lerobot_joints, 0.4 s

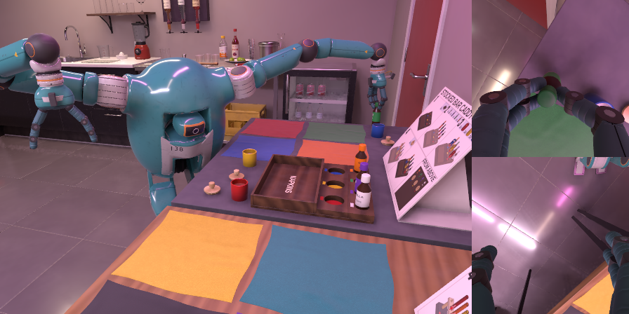R joints 127 119 -74 128 118 -102 -50, 329 -380 192, 0 0 -100, 0 100 0, 126, tips 0 -75 146, 12 74 147, -12 74 147. L joints 99 126 -111 43 -54 75 -74, 162 862 108, 3 16 -99, 99 -15 0, 10, tips 0 14 145, 12 -13 147, -12 -14 146. Torso joints 377. Base. Camera 1298 -259 485, -86 33 -38, 37 93 -2
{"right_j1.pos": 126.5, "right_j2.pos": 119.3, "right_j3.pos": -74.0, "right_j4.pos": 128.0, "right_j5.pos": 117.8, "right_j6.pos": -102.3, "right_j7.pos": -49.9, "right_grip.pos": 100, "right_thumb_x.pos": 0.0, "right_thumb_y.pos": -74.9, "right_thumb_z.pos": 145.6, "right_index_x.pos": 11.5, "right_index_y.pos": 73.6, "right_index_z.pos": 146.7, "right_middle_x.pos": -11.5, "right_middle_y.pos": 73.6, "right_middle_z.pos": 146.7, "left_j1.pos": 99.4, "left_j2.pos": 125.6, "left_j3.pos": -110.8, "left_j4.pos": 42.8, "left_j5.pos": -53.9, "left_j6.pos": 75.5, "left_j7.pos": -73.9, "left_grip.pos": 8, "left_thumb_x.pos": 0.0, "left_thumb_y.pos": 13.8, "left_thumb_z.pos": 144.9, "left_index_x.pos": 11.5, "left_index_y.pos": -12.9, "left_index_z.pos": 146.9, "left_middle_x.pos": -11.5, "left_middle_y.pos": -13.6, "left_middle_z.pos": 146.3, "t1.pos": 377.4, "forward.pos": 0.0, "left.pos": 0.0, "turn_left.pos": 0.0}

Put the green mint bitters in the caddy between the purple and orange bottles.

{"right_j1.pos": 126.5, "right_j2.pos": 119.3, "right_j3.pos": -74.0, "right_j4.pos": 127.9, "right_j5.pos": 117.8, "right_j6.pos": -102.3, "right_j7.pos": -50.0, "right_grip.pos": 100, "right_thumb_x.pos": 0.0, "right_thumb_y.pos": -74.9, "right_thumb_z.pos": 145.6, "right_index_x.pos": 11.5, "right_index_y.pos": 73.6, "right_index_z.pos": 146.8, "right_middle_x.pos": -11.5, "right_middle_y.pos": 73.6, "right_middle_z.pos": 146.8, "left_j1.pos": 93.6, "left_j2.pos": 136.7, "left_j3.pos": -92.6, "left_j4.pos": 63.9, "left_j5.pos": -64.3, "left_j6.pos": 79.2, "left_j7.pos": -62.4, "left_grip.pos": 0, "left_thumb_x.pos": 0.0, "left_thumb_y.pos": -0.4, "left_thumb_z.pos": 138.8, "left_index_x.pos": 11.5, "left_index_y.pos": 0.8, "left_index_z.pos": 141.6, "left_middle_x.pos": -11.5, "left_middle_y.pos": -1.0, "left_middle_z.pos": 141.4, "t1.pos": 377.3, "forward.pos": 0.0, "left.pos": 0.0, "turn_left.pos": 0.0}
